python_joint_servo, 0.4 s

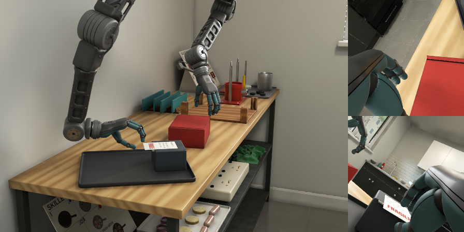R joints -4 44 -114 50 -123 -94 162, 6 -296 96, 44 55 -71, 45 54 71, 28, tips 15 25 124, 21 68 125, 4 69 125, -13 68 121. L joints -48 36 -55 114 -56 -53 77, -14 108 142, -16 7 -98, -96 21 17, 81, tips 15 1 125, 21 -95 126, 4 -95 125, -13 -96 122. Torso joints 746. Base. Camera 1115 -1362 589, -64 73 -25, 75 66 1
right.servo_j([-0.069, 0.775, -1.998, 0.868, -2.153, -1.647, 2.819])
right.gripper.move(0.028)
right.move_thumb(0.015, 0.025, 0.124)
right.move_index(0.021, 0.068, 0.125)
right.move_middle(0.004, 0.069, 0.125)
right.move_ring(-0.013, 0.068, 0.121)
left.servo_j([-0.840, 0.632, -0.963, 1.984, -0.983, -0.932, 1.336])
left.gripper.move(0.081)
left.move_thumb(0.015, 0.001, 0.125)
left.move_index(0.021, -0.095, 0.126)
left.move_middle(0.004, -0.095, 0.125)
left.move_ring(-0.013, -0.096, 0.122)
torso.move(0.746)
base.move(0.000, 0.000, 0.000)

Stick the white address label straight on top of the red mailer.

right.servo_j([-0.052, 0.770, -1.994, 0.884, -2.151, -1.620, 2.815])
right.move_thumb(0.015, 0.026, 0.124)
left.move_index(0.021, -0.094, 0.126)
